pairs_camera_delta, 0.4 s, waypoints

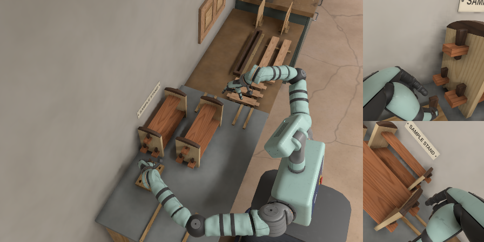R 259 -132 1685, 3 60 80, -91 -32 28, 60, tips 12 -10 103, 13 89 104, 5 36 62. L -159 207 1662, 34 -6 94, 90 30 -31, 14, tips 13 -21 104, 13 -59 105, 5 -37 62. Base. Camera 2363, -3 -60 -80

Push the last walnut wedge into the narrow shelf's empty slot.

R: position x=+0 y=+0 z=+0 rotation rx=-0.1 ry=-0.1 rz=+0.2 grip=-1 thumb thumb_x=+0 thumb_y=+1 thumb_z=+0 index index_x=+0 index_y=+0 index_z=+0 middle middle_x=+0 middle_y=+0 middle_z=+0 | L: position x=-19 y=+6 z=+19 rotation rx=+1.9 ry=-0.9 rz=+1.3 grip=+1 thumb thumb_x=+0 thumb_y=+0 thumb_z=+0 index index_x=+0 index_y=+0 index_z=+0 middle middle_x=+0 middle_y=+1 middle_z=+0 | base forward=+0 left=+0 turn_left=+0.0
